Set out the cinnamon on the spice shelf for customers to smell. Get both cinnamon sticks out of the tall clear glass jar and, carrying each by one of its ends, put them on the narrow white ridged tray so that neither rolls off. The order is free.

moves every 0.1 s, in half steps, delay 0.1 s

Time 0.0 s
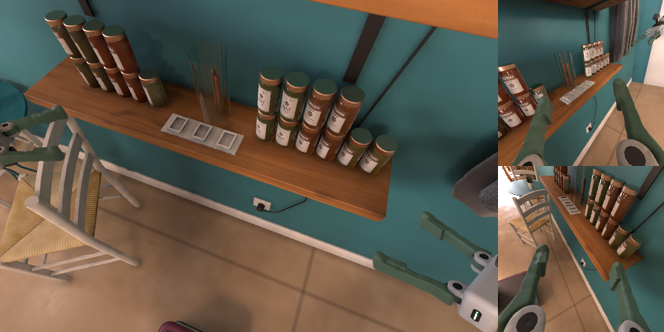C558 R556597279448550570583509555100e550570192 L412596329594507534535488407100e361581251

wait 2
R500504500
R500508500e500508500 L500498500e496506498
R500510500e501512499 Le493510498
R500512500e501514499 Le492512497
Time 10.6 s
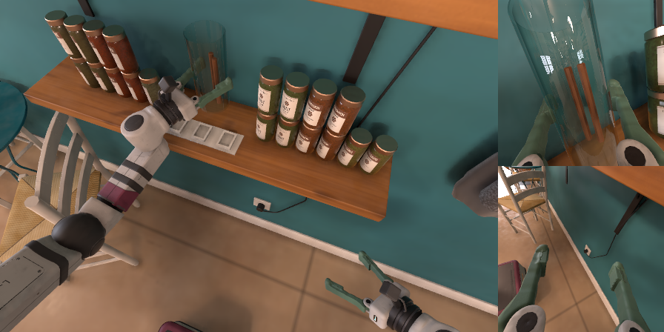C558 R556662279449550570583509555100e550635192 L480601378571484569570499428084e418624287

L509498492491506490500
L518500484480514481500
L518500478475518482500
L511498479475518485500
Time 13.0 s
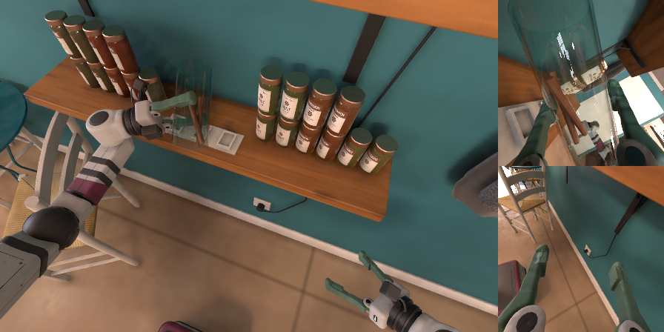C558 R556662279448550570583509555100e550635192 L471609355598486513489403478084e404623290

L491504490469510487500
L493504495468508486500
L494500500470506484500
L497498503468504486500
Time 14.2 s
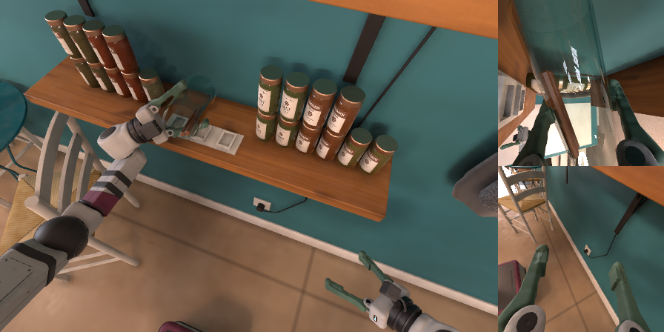C558 R556662279449550570583509555100e550635192 L469608360591466526458418540084e407627287

L499490511485496495500
L499490511485496495500
L500488508486498497500
L497486506486500497500
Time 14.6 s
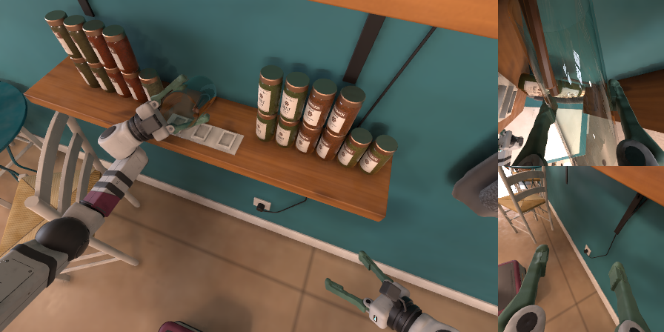C558 R556662279448550570583509555100e550635192 L469607363588466532454426549084e408628286

L486488499486502497500
L475488490486502497500
L465490486485500498500
L463490483485500498500
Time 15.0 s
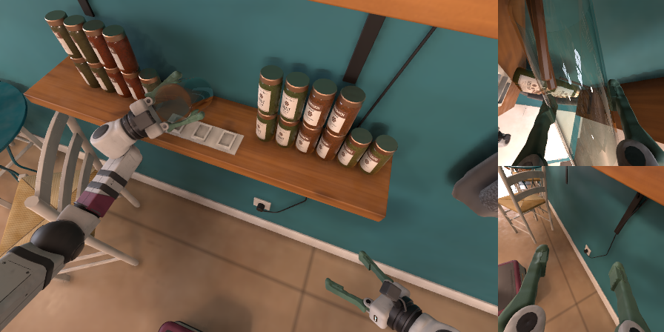C558 R556662279448550570583509555100e550635192 L466604362588469536453433558084e404630285

L461488481486500499500
L464488481486500499500
L474490486490500498500
L482494489494498500500
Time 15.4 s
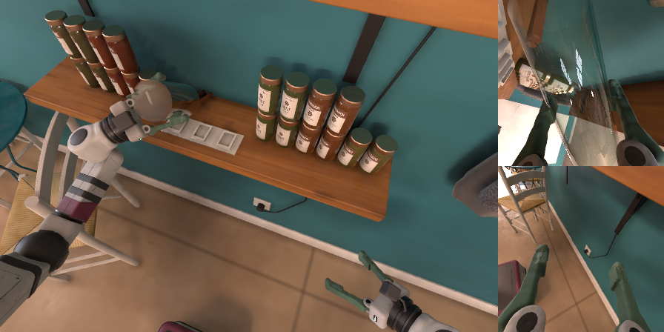C558 R556662279448550570583509555100e550635192 L457603359588473540452441565084e395634282

L491496490497498500500
R501500499 L493498490
L495498491
L495496491
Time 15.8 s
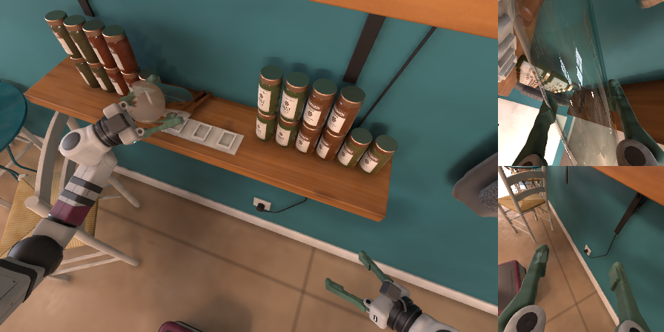C558 R556662279448550570583509555100e550635192 L455603357587473541451442565084e392636280

L496496493
L496498493
L498498491
L499498493
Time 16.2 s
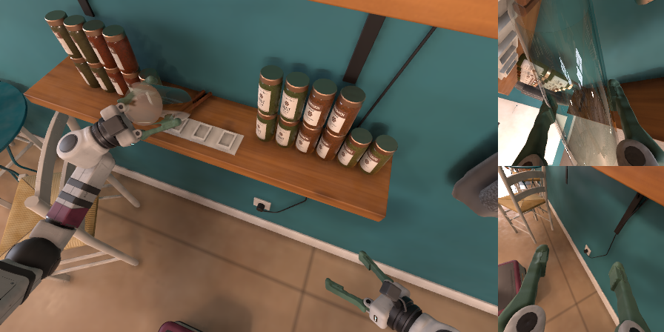C558 R556662279449550570583509555100e550635192 L454603355587473541451442565084e390637279

hold
hold
L500480500
L500464503
